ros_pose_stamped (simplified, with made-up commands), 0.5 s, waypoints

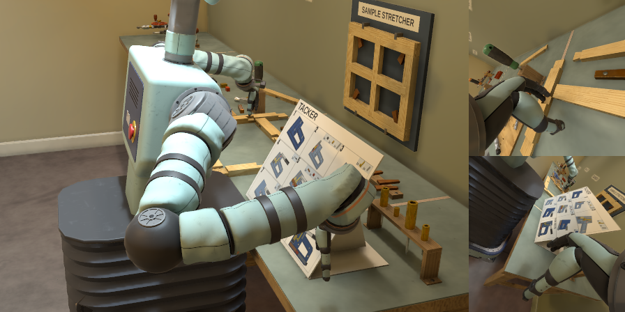R 221 -420 141, 0 0 -100, 34 94 -1, 81, tips 13 -10 103, 18 89 104, 3 90 105. L 446 667 72, 0 0 -100, -56 -83 0, 52, tips 13 -7 104, 17 -71 106, 3 -72 105. Base. Camera -181 -1213 693, 26 89 -37, 96 -28 0
right_pose: {position: {x: 0.2208, y: -0.4201, z: 0.1412}, orientation: {x: -0.175, y: -0.985, z: 0.002, w: 0.002}}
right_gripper: {position: 0.0806}
right_thumb: {thumb_x: 0.0126, thumb_y: -0.0104, thumb_z: 0.1033}
right_index: {index_x: 0.0178, index_y: 0.0890, index_z: 0.1043}
right_middle: {middle_x: 0.0034, middle_y: 0.0896, middle_z: 0.1053}
left_pose: {position: {x: 0.4458, y: 0.6669, z: 0.0716}, orientation: {x: -0.956, y: 0.294, z: -0.001, w: 0.000}}
left_gripper: {position: 0.0519}
left_thumb: {thumb_x: 0.0129, thumb_y: -0.0072, thumb_z: 0.1042}
left_index: {index_x: 0.0174, index_y: -0.0715, index_z: 0.1055}
left_middle: {middle_x: 0.0032, middle_y: -0.0718, middle_z: 0.1052}
base: {forward: 0.0000, left: 0.0000, turn_left: 0.000}

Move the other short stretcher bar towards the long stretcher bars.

right_pose: {position: {x: 0.2208, y: -0.4202, z: 0.1411}, orientation: {x: -0.175, y: -0.985, z: 0.002, w: 0.002}}
right_thumb: {thumb_x: 0.0126, thumb_y: -0.0103, thumb_z: 0.1033}
left_pose: {position: {x: 0.4521, y: 0.7547, z: 0.0668}, orientation: {x: -1.000, y: -0.002, z: -0.001, w: 0.003}}
left_gripper: {position: 0.0521}
left_thumb: {thumb_x: 0.0130, thumb_y: -0.0073, thumb_z: 0.1038}
left_index: {index_x: 0.0174, index_y: -0.0719, index_z: 0.1055}
left_middle: {middle_x: 0.0032, middle_y: -0.0715, middle_z: 0.1054}
base: {forward: 0.0000, left: -0.0001, turn_left: 0.000}
